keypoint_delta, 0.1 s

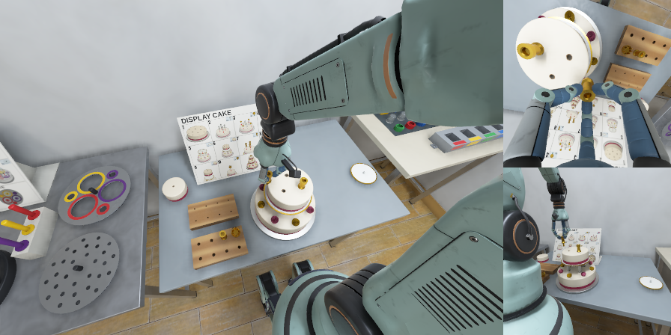R 52 474 306, -1 100 -1, -100 -1 -1, 18, tips 0 -16 146, 15 9 146, -16 9 146. Base. Camera 746, 0 82 57, 100 0 0

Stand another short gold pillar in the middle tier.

R540490525489500501518501502t500510496i487492493m513493493 B500500500
